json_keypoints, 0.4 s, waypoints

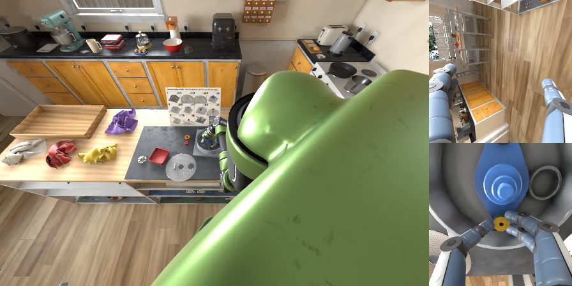R 432 -490 72, 0 -1 -100, -78 -63 1, 15, tips 0 -17 145, 12 15 146, -12 15 146. L 408 408 267, 71 41 -57, -49 -28 -82, 126, tips 0 75 145, 12 -74 147, -12 -74 147. Base. Head -54 56. Camera 74 -58 922, 33 -45 -83, -81 -59 0
{"right": {"points": [431.9, -488.2, 192.2, 445.5, -478.6, 72.0, 417.9, -500.8, 72.4], "thumb": [0.0, -17.2, 144.9], "index": [11.5, 15.2, 146.1], "middle": [-11.5, 15.4, 146.3]}, "left": {"points": [322.6, 358.3, 334.9, 371.9, 387.0, 206.5, 444.0, 428.4, 326.6], "thumb": [0.0, 75.2, 145.4], "index": [11.5, -74.1, 146.5], "middle": [-11.5, -74.1, 146.5]}, "base": [0.0, 0.0, 0.000], "head": [-0.938, 0.974]}

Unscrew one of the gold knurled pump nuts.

{"right": {"points": [430.8, -489.1, 192.3, 434.6, -479.4, 72.3, 427.7, -498.4, 72.3], "thumb": [0.0, -9.2, 142.3], "index": [11.5, 8.7, 144.2], "middle": [-11.5, 9.3, 144.5]}, "left": {"points": [322.4, 358.2, 334.9, 371.8, 387.0, 206.5, 443.8, 428.4, 326.7]}}
